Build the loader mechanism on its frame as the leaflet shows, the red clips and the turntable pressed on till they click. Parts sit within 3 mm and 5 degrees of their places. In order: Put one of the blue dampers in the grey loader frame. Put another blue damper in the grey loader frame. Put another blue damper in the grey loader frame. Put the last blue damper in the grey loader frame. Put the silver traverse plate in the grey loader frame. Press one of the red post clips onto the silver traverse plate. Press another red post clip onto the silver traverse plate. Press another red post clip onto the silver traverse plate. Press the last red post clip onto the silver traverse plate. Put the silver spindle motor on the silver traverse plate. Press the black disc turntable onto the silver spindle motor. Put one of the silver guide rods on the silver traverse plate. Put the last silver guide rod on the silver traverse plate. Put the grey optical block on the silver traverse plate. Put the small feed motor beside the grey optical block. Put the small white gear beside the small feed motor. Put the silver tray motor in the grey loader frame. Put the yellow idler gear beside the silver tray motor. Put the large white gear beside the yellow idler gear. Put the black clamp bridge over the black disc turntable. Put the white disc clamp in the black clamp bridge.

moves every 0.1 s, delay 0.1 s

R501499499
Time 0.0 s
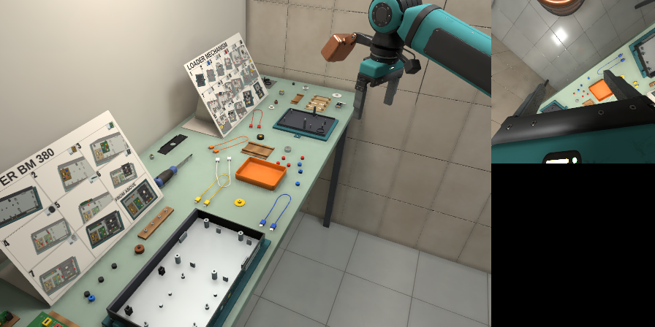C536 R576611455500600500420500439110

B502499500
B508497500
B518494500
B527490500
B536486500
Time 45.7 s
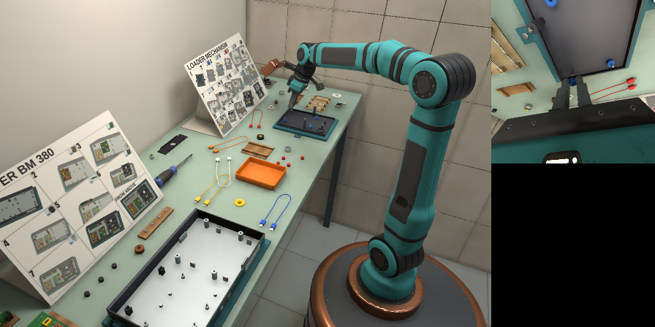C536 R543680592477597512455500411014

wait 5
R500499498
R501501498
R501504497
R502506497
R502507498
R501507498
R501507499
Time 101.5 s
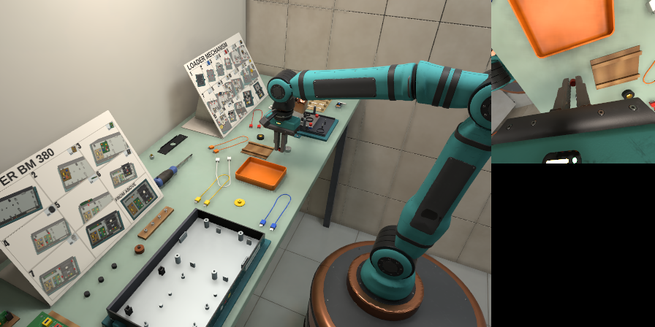C536 R527679515500600500415500552011

R521496580
R521497582
R521497583
R521497583
R522497583
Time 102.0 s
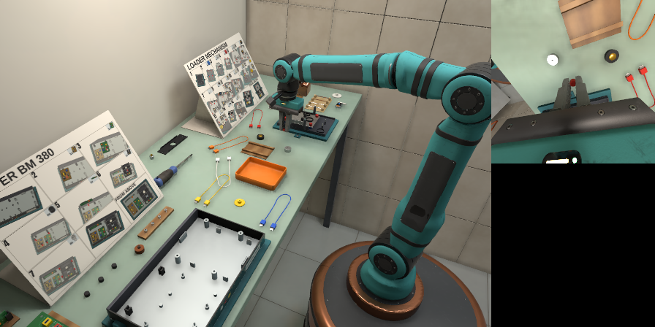C536 R533677544500600499415500552011

R522497583
R521498582
R520499579
R518501568
R514504555
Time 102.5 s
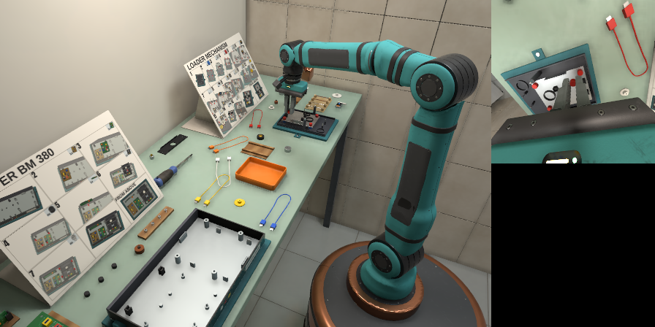C536 R540676576500600499415500552011

R510508536
R505511520
R502509508
hold
hold
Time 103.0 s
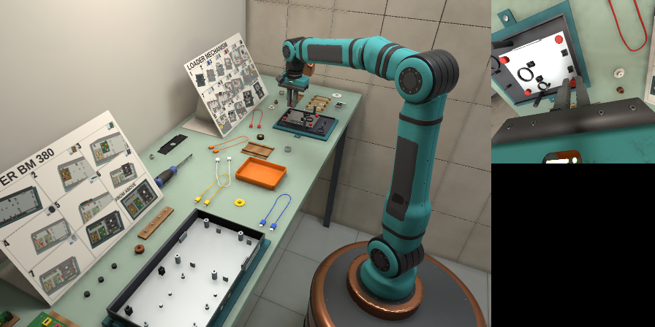C536 R544679591500600500415500552011

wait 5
R501499499
hold
hold
R501501500
R501502500
R501504500
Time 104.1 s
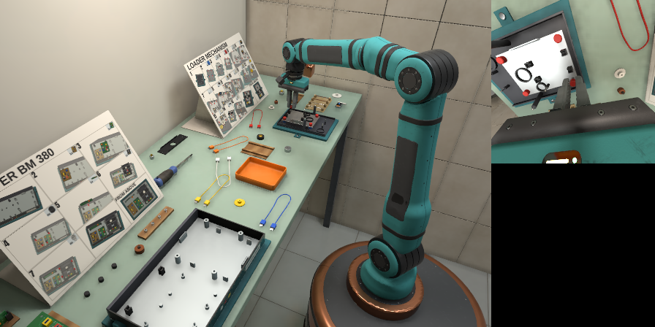C536 R544680591500600500415500552011

R501505499
R500506499
R500507499
R500507499
R501507499
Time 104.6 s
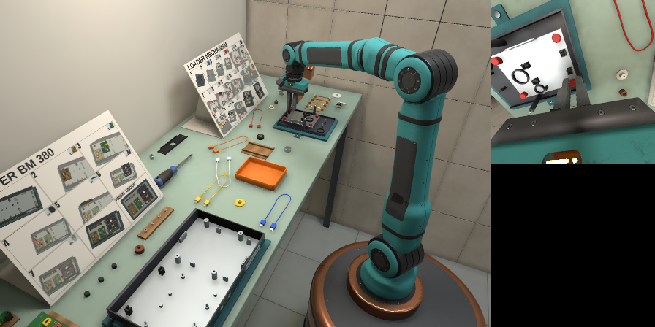C536 R544683591500600500415500552011

R500506499
R500504499
hold
R500501499
hold
R500500499
hold
hold
R500499499
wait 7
R500499499500500500514
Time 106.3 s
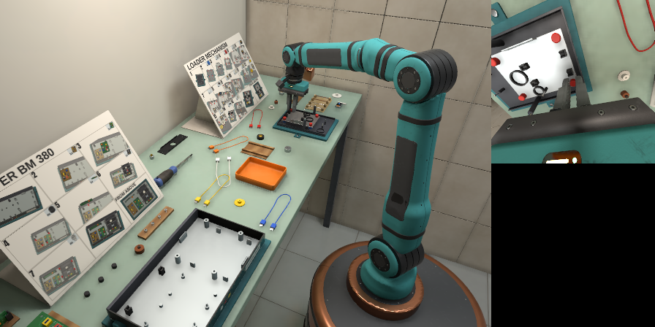C536 R544684591500600500415500552011

R500499499500500500508
hold
R500494499
R500488498
R499483487
